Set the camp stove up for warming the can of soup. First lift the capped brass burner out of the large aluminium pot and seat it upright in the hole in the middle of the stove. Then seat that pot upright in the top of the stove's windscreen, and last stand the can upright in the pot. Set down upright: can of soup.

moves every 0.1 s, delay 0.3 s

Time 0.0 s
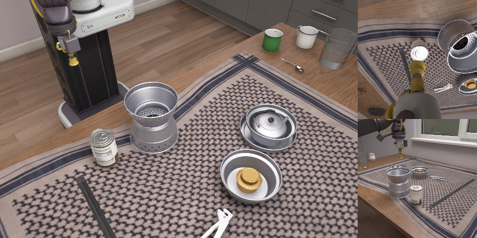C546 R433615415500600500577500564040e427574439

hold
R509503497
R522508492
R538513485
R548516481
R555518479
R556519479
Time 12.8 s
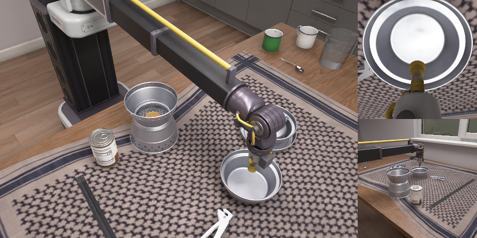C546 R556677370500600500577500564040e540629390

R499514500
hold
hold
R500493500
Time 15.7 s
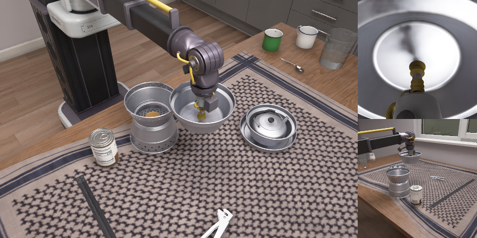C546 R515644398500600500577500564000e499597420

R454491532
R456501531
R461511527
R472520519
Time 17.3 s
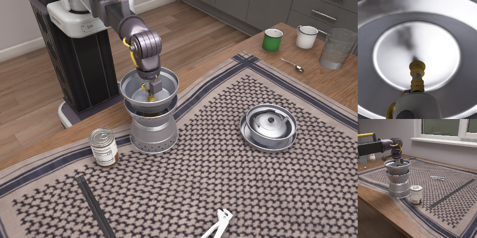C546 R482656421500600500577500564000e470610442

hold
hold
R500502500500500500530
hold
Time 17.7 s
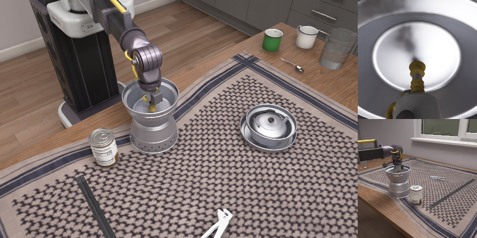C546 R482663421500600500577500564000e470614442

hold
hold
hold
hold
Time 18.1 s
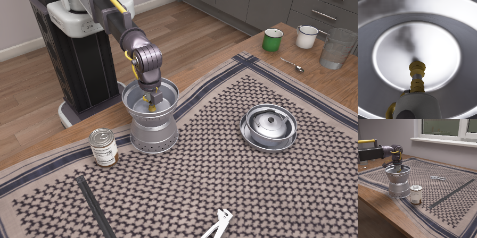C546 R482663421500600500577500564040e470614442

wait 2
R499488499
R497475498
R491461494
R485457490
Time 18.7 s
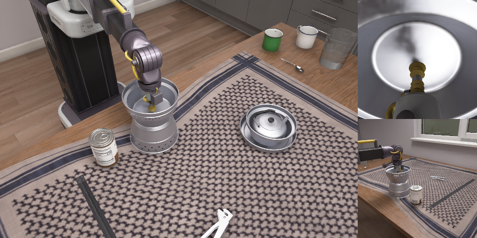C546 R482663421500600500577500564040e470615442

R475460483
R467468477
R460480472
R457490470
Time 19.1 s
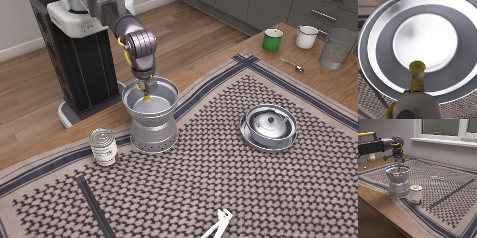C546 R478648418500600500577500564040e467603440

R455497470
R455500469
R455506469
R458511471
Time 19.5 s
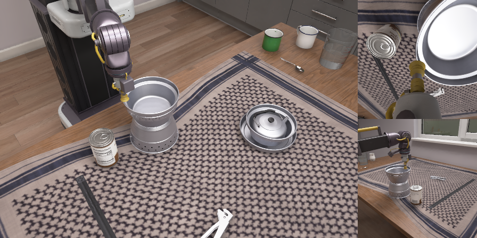C546 R460641405500600500577500564040e451595428

R468518478
R481520487
R492515495
R498506499
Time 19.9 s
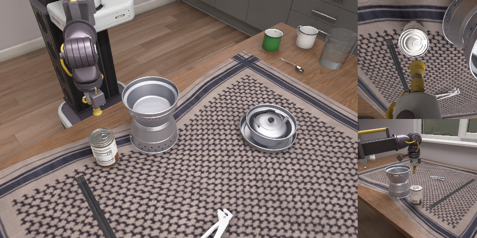C546 R444645394500600500577500564040e438599418

R500501500
hold
hold
R501512499500500500460
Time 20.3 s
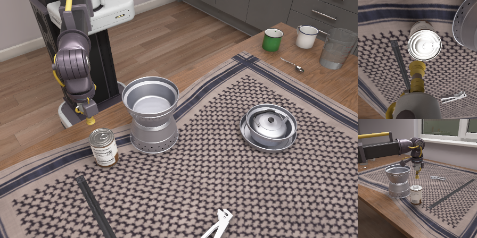C546 R442649393500600500577500564040e436602417

R502524498
R503537497
R503540497
R502534498
R501523499
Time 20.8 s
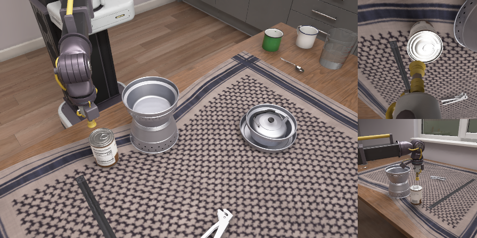C546 R443655392500600500577500564040e437609416

R500511500
hold
hold
hold
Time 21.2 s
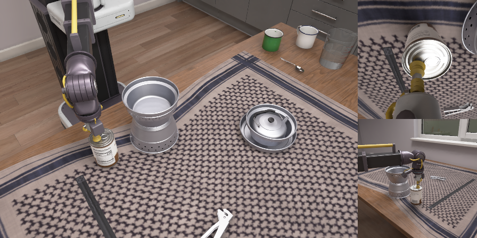C546 R443666391500600500577500564000e437617416

hold
R500493500
R500482500
R500467500
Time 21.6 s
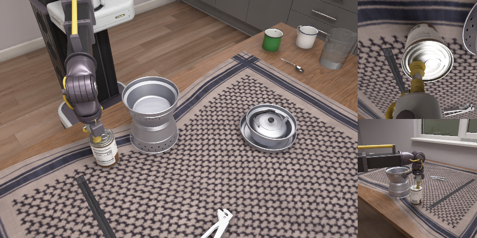C546 R443666391500600500577500564000e437617415

R500454501
R500456501
R500465500
R500481500
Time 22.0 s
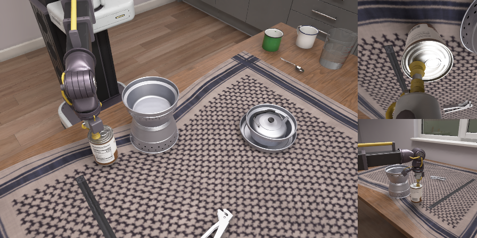C546 R443658391500600500577500564000e437608416

R500492500
hold
R500498500
hold
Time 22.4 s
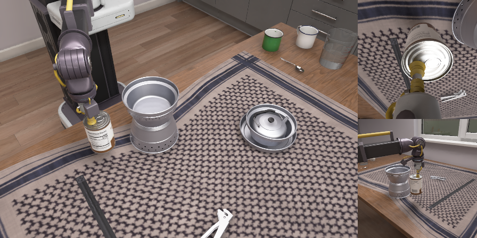C546 R443647391500600500577500564000e437601416

R500491500
R500478500
R501461501
R501448501
R505440504
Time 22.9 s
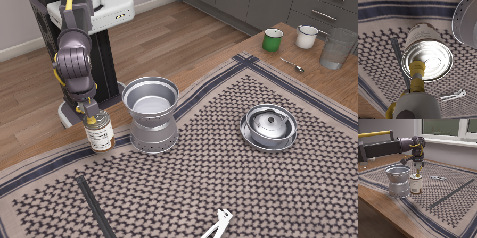C546 R443645391500600500577500564000e437598416

R511439508
R522446516
R532457524
R541471531
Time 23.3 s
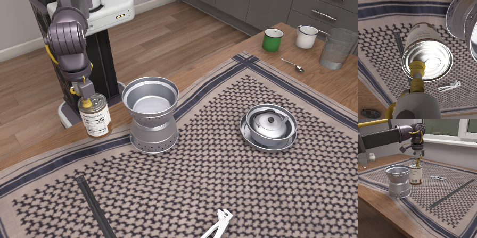C546 R445625392500600500577500564000e439579417

R547484535
R550494537
R550500537
R543506532
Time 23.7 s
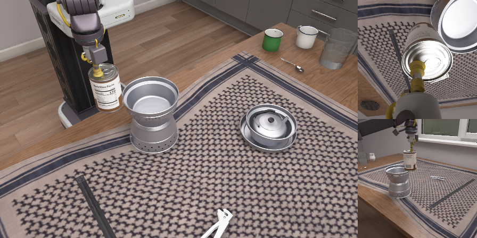C546 R458610402500600500577500564000e452568427

R532513524
R519514514
R508508506
R502501502
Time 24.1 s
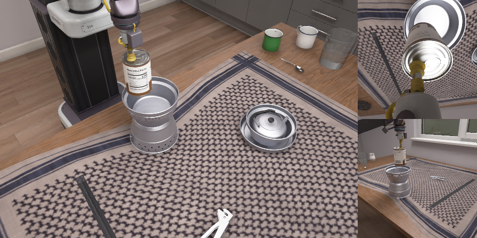C546 R476611416500600500577501564000e466570438

hold
R500498500
hold
hold
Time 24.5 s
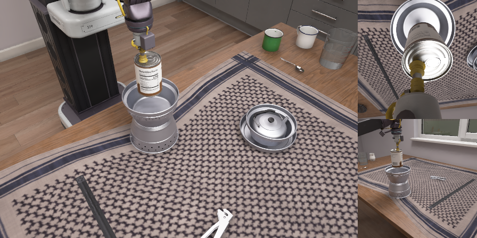C546 R479614419500600500577500564000e468573440

hold
R499498500
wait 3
R500512500
R499527500
R499541500
R499544501
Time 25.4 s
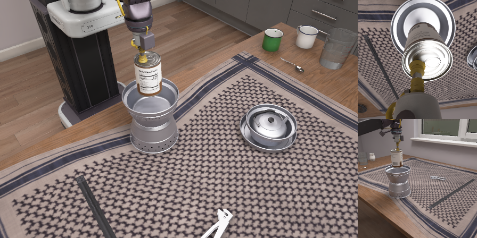C546 R479614418500600500577500564000e468574440

R499537501
R500525500
R500510500
R500503500
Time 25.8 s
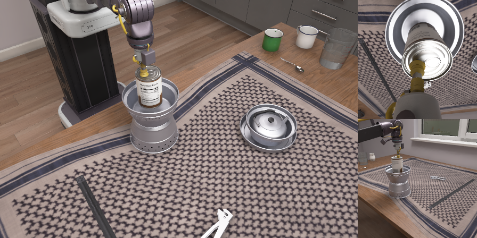C546 R479631418500600500577500564000e467588440

hold
hold
R500502500500500500530
hold
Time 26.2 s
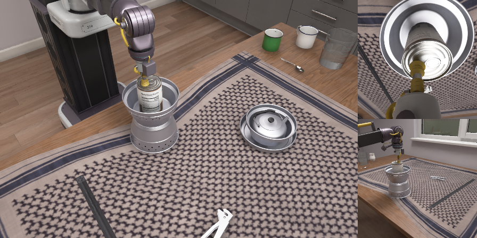C546 R479635418500600500577500564000e467590440

hold
hold
hold
hold
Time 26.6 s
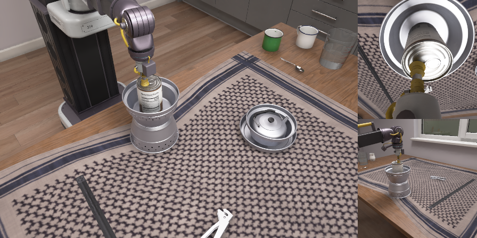C546 R479635418500600500577500564040e467591440

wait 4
R500493500
R500481500
R500467500
R500455500
R500452500
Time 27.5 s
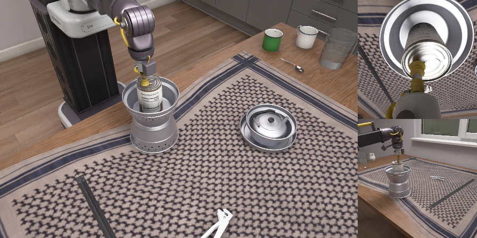C546 R479634418500600500577500564040e467590440

R500458500
R500471500
R500486500
hold
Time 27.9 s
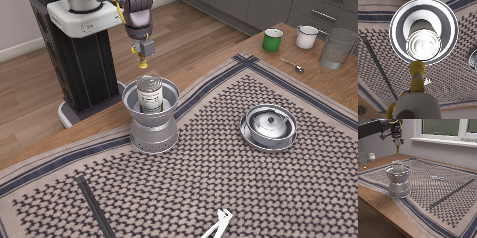C546 R479617418500600500577500564040e467577440

hold
hold
hold
R500501500
hold
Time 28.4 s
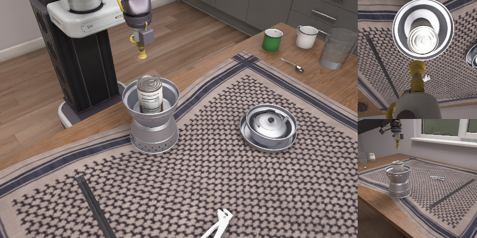C546 R479612418500600500577500564040e467570440

hold
hold
hold
hold
hold
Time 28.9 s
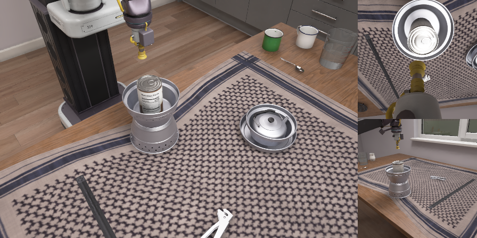C546 R479612418500600500577500564040e467570440

hold
hold
hold
hold
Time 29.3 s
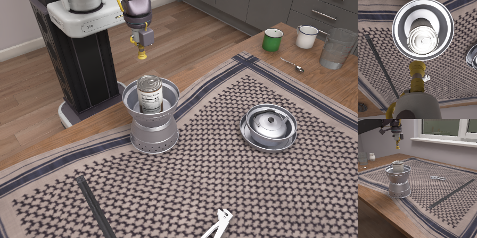C546 R479612418500600500577500564040e467570440

hold
hold
hold
hold
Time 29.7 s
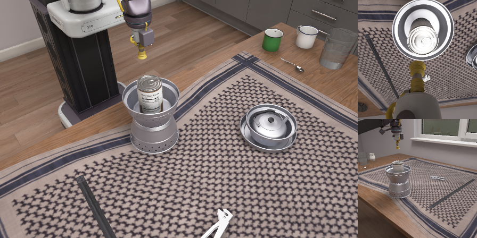C546 R479612418500600500577500564040e467570440

done
